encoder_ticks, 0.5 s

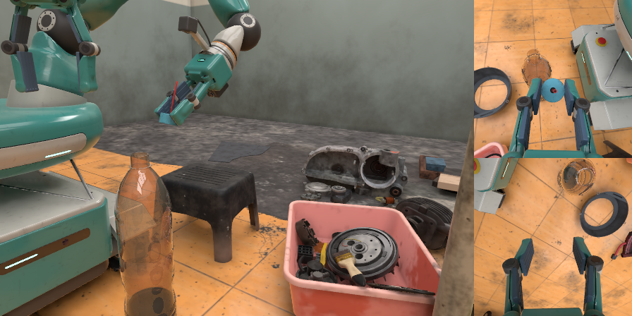R joints -25 35 100 -22 56 -87, 466 -45 471, 0 0 -100, 80 60 0, 56. L joints 18 37 105 31 59 -136, 443 157 412, -12 -77 -63, -99 14 2, 32. Torso joints 48. Camera 851 -244 487, -54 80 -27, 83 56 1
1763,2448,3184,1798,2683,1053,56,2253,2474,3246,2404,2722,504,32,48

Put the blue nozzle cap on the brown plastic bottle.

1763,2450,3182,1796,2685,361,56,2144,2570,3178,2449,2705,513,26,49
